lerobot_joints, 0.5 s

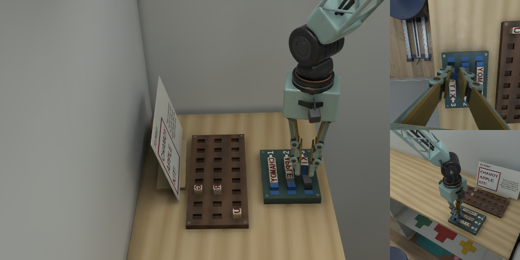R joints -41 36 110 0 34 51, 578 473 965, 0 1 -100, 18 98 1, 19. Torso joints 144. Base. Camera -440 648 1850, 80 7 -60, 4 -100 -6
{"j1.pos": -40.7, "j2.pos": 36.4, "j3.pos": 109.7, "j4.pos": 0.3, "j5.pos": 33.5, "j6.pos": 50.7, "grip.pos": 11, "t1.pos": 144.4, "forward.pos": 0.0, "left.pos": 0.0, "turn_left.pos": 0.0}

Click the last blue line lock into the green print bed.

{"j1.pos": -41.5, "j2.pos": 36.1, "j3.pos": 112.7, "j4.pos": 0.8, "j5.pos": 31.6, "j6.pos": 41.1, "grip.pos": 6, "t1.pos": 144.4, "forward.pos": -0.2, "left.pos": 0.0, "turn_left.pos": 0.0}
